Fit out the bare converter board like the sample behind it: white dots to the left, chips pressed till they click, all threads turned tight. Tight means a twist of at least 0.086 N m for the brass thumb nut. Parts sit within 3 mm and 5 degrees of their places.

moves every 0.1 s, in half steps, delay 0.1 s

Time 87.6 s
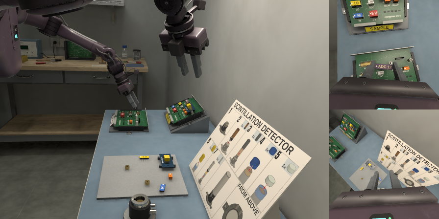C519 R515534432530587539580500440031e458487341 L464608588548587498495500400049e369510563

L494510568501472498500
L494506542503478499500
L495502518502488501500
L496498502500496500500
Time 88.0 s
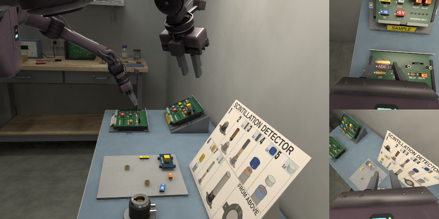C519 R515534432530587539580500440031e458487341 L463610599548587506511500401049e371512562

hold
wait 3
L501498496
hold
hold
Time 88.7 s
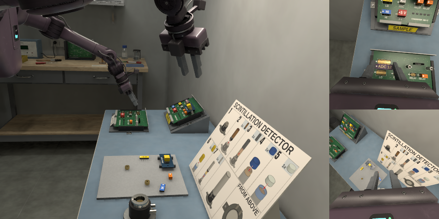C519 R515534432530587539580500440031e458487341 L463610599548587506512500401049e371512562

L498496496
hold
hold
L512512501
L523528501
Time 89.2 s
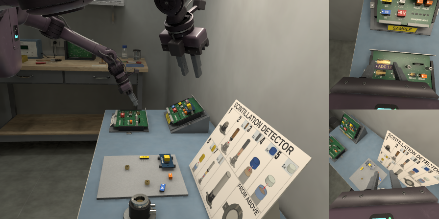C519 R515534432530587539580500440031e458487341 L464610599548587506512500401049e373513561

L518534498
L508530498500500500500
L501522498
L497516498
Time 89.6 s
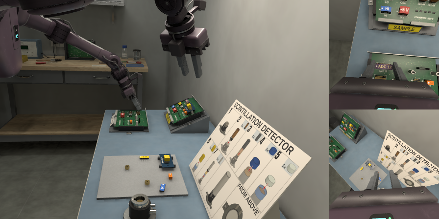C519 R516535432530587539580500440031e458487341 L468617599548587505512500401049e379517558

L497510498
L498508496
L497508498
L498506499
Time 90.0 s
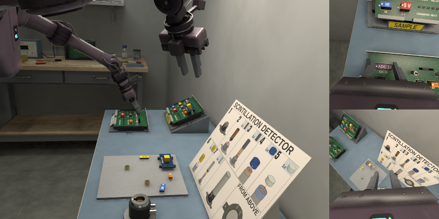C519 R515534432530587540580500440031e458487341 L467620599548587506512500401049e380519557

hold
hold
hold
L498512496
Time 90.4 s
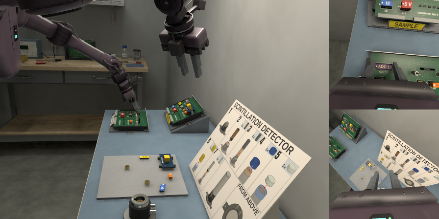C519 R515534431530587540580500440031e458487341 L467620599548587506512500401049e381519557

L498520496
L497528498
L497534498
L497536498
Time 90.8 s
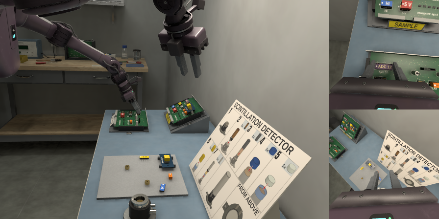C519 R515534430530587540580500440031e459487341 L467621599550587506512500401049e382520556

L497534498
L497522498
L497510498
L497502498
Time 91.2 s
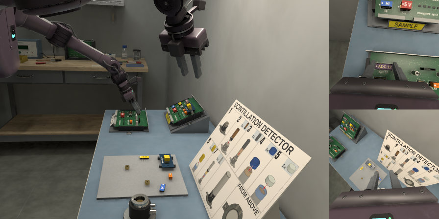C519 R516535431530587540580500440031e459487342 L467621599549587506512500401049e381520557

L497496498
L499494497
hold
L499494497
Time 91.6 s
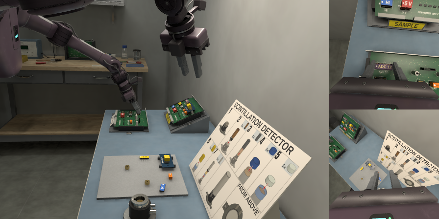C519 R516534432530587539580500440031e458487341 L467621599548587506512500401049e380519557

hold
hold
L499494497500500500510
L498494499500500500506
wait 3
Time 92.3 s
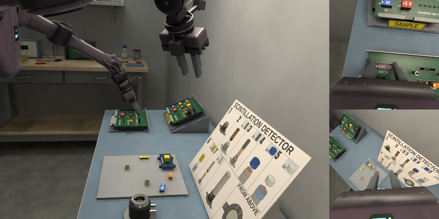C519 R515534432530587539580500440031e458487341 L468620600549587506512500401055e380519557

hold
R491504499500494500500 L496494495
R481514499501486498500 L498484496
R470540502503478499500 L497468498
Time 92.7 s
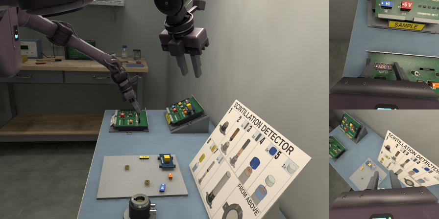C519 R514535432529587540582500442031e457488340 L467619599548587505512500401055e380518558

R463574502503474499500 L496448495
R464596500501474498500 L501442481500502500476
R468604501501476498500 L505450460500504500500
R474606500502480501500 L508462438
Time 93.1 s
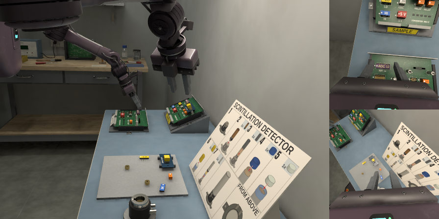C519 R507552433522586546591499459031e455494336 L468609597548587505511500401055e373512561

R477606499502484501500 L511472421499504497500
R479606498503486499500 L514480411e489488505
R481606499503486499500e504526508 L514486403500502500500
R484606499501486498500e511526517 L514490399500504500500
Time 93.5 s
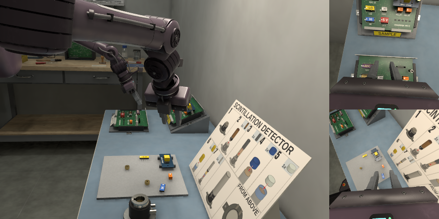C519 R502577433515586550596500471031e454501336 L470604579549587504509500400031e369509563

R488606499501486498500e513530520 L514498399
R488606499503488499500 L512504410500504500500
R488606499503488499500 L510506427
R490594501500490500500 L507502454
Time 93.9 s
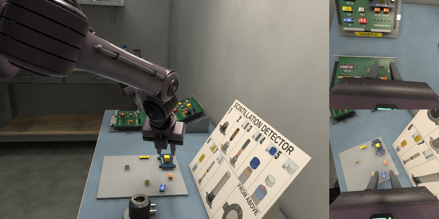C519 R500601433510585552598500481031e457509341 L474604559549587503506500400031e371511562

R493574500500492500500 L501500481
R496546499 L498500496
R496518499
hold
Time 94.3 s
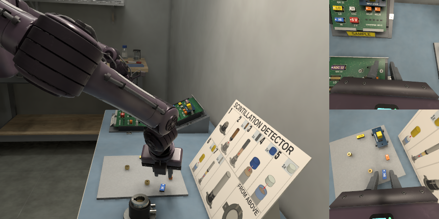C519 R499615433507585553599500486031e458514345 L474604555549587503506500400031e372511562

R497498498
hold
hold
hold
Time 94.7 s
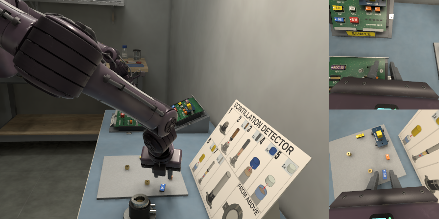C519 R499615433507585553599500486031e458514344 L474604555549587503506500400031e372511562

R499500497 L497500501
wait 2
R498498499
hold
R499500502
R498514506500498500500
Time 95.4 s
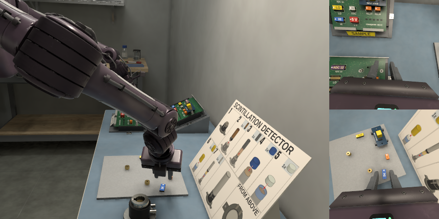C519 R499615433507585553599500486031e458514345 L474604555549587503506500400031e372511562

R498528511
R499534509
R498532506
R497526501
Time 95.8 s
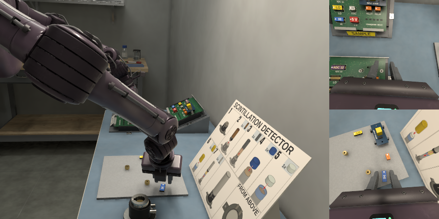C519 R499622435507585553599501487031e459518349 L474604555549587503506500400031e372511562

R498516499499500497500
R498506499
hold
hold
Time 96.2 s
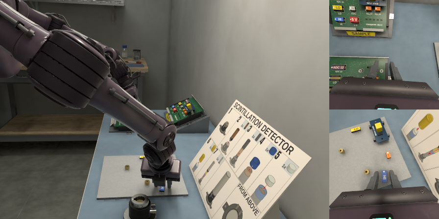C519 R499625435507585552599500487031e459519349 L474604555549587503506500400031e372511562

R498498499500500500469
hold
hold
hold
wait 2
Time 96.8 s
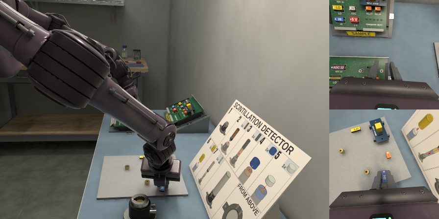C519 R499625435507585552599500487014e459519349 L474604555549587503506500400031e372511562

hold
R498500499
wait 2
R498490499 L502498475
R498476499 L504498447
R498454499 L505500424501500498500
R496436499500502500500 L506502411
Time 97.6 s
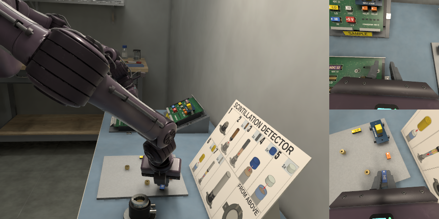C519 R499621435507585552599500487014e459516347 L475604548550587503506500400031e374512561

R489420509499508502500 L507502406
R480414520497514501500 L508504405500498500500
R471440529497518501500 L507508406
R470474531497516501500 L507508406
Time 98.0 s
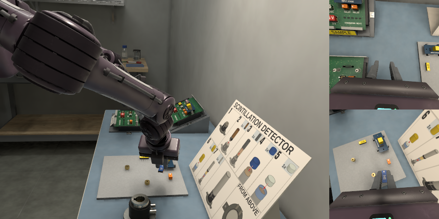C519 R496604438512586551598499479014e458511343 L477606526550587503507500400031e381517558

R480492520499510502500 L509508407499500497500
R493498507500504500500 L507510406e550520468
L507514406500498500500
L509514407
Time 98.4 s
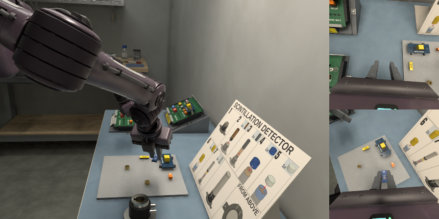C519 R493603442514586549596500473014e458511344 L479608506551586503507500400031e391522551

R498498499 L506520408501498498500
L505520412
L503522430
L503518452
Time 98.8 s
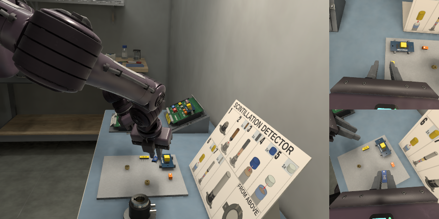C519 R493603442514586549596500473014e458511344 L481613486551586505508500400031e400529541

L500512474498500499500
hold
L496498502
hold
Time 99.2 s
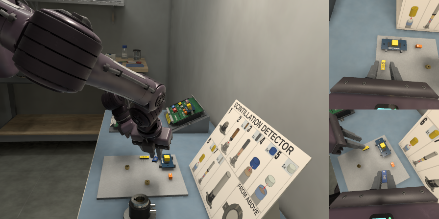C519 R493603442514586549596500473014e458511344 L482615481551586504508500400031e402530539

hold
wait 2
L498498503
hold
hold
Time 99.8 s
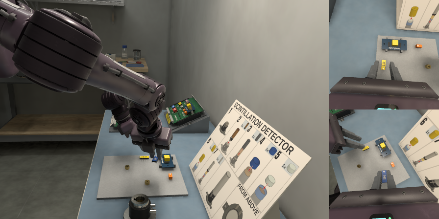C519 R493603442514586549596500473014e458511344 L482615481551586504508500400031e401530539

hold
L504514501
L509530501500498500500
L504536501
L501534498
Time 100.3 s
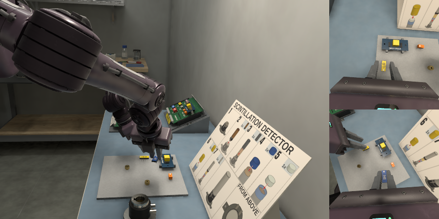C519 R493603442514586549596500473014e458511344 L483619482551586505509500400031e403532537

L499526502
L497516501
L497508501
hold
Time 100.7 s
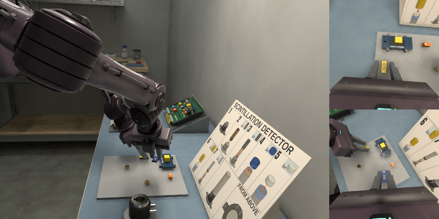C519 R493603442514586549596500473014e458511344 L483625481551586505509500400031e403533535

hold
L497498501500500500469
hold
hold
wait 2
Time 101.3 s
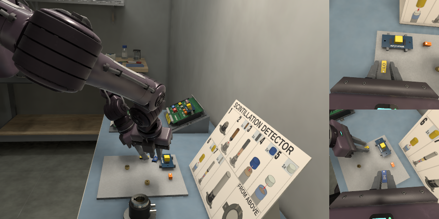C519 R493603442514586549596500473014e458511344 L483625481551586505509500400021e403533535

hold
hold
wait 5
L499490502
L499478502
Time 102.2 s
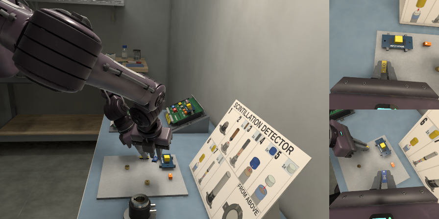C519 R493603442514586549596500473014e458511344 L483625481551586505509500400013e403533535

L497460501500502500500
L497446501500506500500
L497442501500516500500
L500444500500526500500
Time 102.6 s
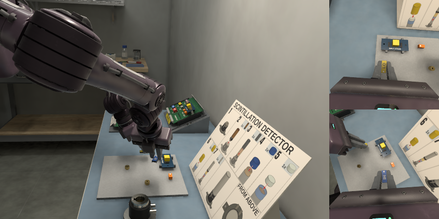C519 R493603442514586549596500473014e458511344 L483615481551586503505500400013e402529539

L502450501500532500500
L502456501499532502500
L502466504499532502500
L502474504502532501500
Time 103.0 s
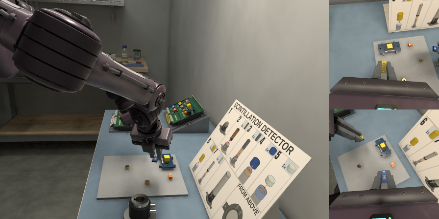C519 R493603442514586549596500473014e458511344 L484605481550586491482500402013e401522545

L502484504500532500500
L502492504500532500500
L501498503500526500500
L499502502500520500500
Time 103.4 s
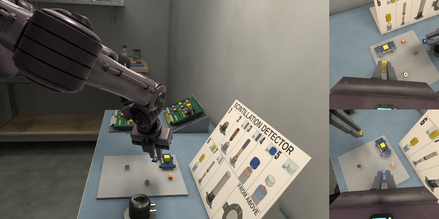C519 R493603442514586549596500473014e458511344 L485602482546586479459500409013e401518547

hold
hold
hold
hold
hold
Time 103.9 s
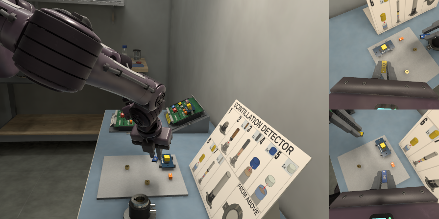C519 R493603442514586549596500473014e458511344 L485603482545586477453500412013e400518547

L498500499
hold
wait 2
B500502499
B501507498
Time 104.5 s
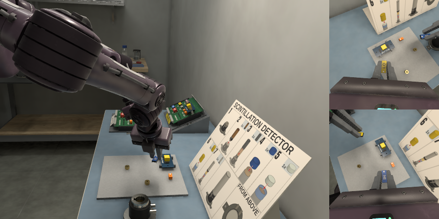C519 R493603442514586549596500473014e458511344 L485603482545586477453500412013e401518547

L496498502 B502515496
B503524493
B504531491
B505538489
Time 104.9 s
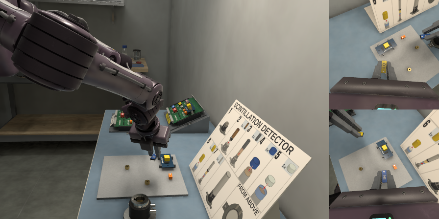C519 R491603448515586549596500471014e454511352 L484603489544586476451500413013e400518556

B506544487
B507550485
B508555484
B509559483
